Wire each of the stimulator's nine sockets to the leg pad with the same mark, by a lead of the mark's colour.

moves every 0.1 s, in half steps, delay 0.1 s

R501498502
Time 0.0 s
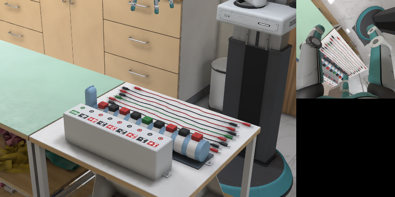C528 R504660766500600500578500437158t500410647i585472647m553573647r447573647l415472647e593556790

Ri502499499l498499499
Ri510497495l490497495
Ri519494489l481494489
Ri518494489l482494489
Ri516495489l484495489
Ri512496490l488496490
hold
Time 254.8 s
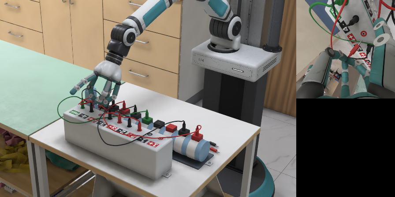C528 R456708627464581455580502440000t500493635i599468639m505506636r494505636l401468639e544625727

R501508504
hold
hold
hold
hold
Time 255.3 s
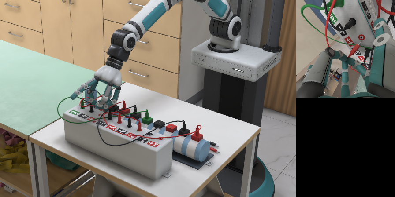C528 R456710627464581455580502440000t500493635i599468639m505506636r494505636l401468639e544625727

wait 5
R499502503501498504500
R498506501502494506500
R500508500503492505500
R500510500503492505500
R501510497
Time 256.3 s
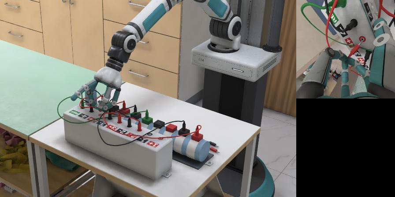C528 R456712627463581455582506443000t500493635i599468639m505506636r494505636l401468639e543626726

R501508494
R501508494
R502510496
R502510496
R501508497
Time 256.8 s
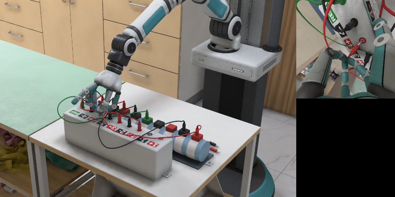C528 R456714625463581455583507444000t500493635i599468639m505506636r494505636l401468639e543627725

R500508500
R501508504
R502502506
R502496511503500501500
R501492516506500498500
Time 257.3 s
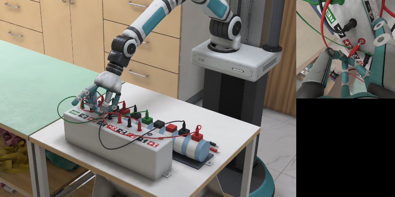C528 R456715626463581455583507445000t500493635i599468639m505506636r494505636l401468639e543627725

R500488522510502493500
R501488526512502489500
R501490531512500489500
R503492529512500489500
R501494526512500492500
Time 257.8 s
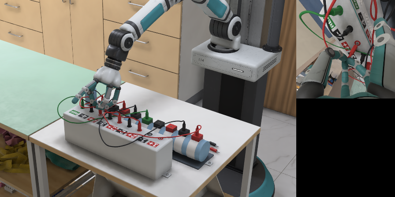C528 R457712632469588463583506445000t500493635i599468639m505506636r494505636l401468639e542627726

R500498514508500494500
R499498506
hold
hold
R502500503
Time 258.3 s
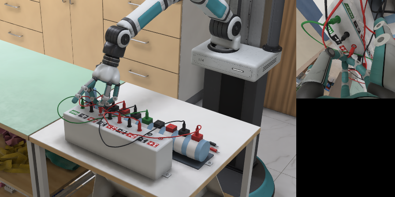C528 R457712634473591468583506445000t500493635i599468639m505506636r494505636l401468639e541627726

R503510505t500507494m495494495r506495495
R503518505t500510491i497500502m494492492r507493493l503501502
R501524504i495501503m493492492l505502503
R499526503i494501503l506502504
R499528503i494502504l506502503
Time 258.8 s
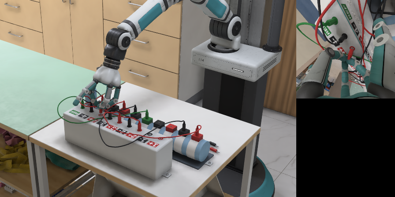C528 R457716635472591468583506445000t500493635i597469641m505506635r494505635l404469641e541628726

R499530503i494502503l505502503
R501534504l504501502
R501538504
R502532506
R503530508l501500501
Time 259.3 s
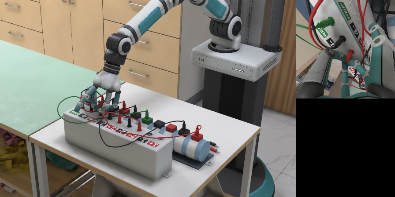C528 R457719634472590467583506445000t500493634i590471645m504506634r494505634l410471645e540629725

hold
hold
hold
R501518509t500515488i503499499m491488490r511489490l497499498
R501506509t500518484i504499498m489486486r513486486l496499497
R503494508t500512489i509497496m493491489r509491490l492497495
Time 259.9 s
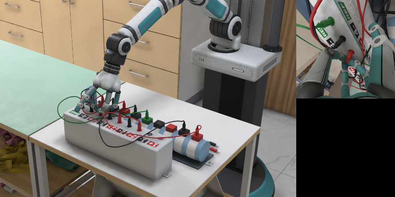C528 R457719634472590467583506445000t500493633i592470644m504506635r494505634l409470644e540629725

R503484508t500498496i515495491m500501495r501502496l487496492
R503478508t500489499i518494488m506508498r496509499l483495488
R500478507t500487500i514496489m507510499r495510500l487496491
R501480504t500488501m506509500r495511501l490497492
R501484502t500495501i504499496m503504501r497505501l494498495
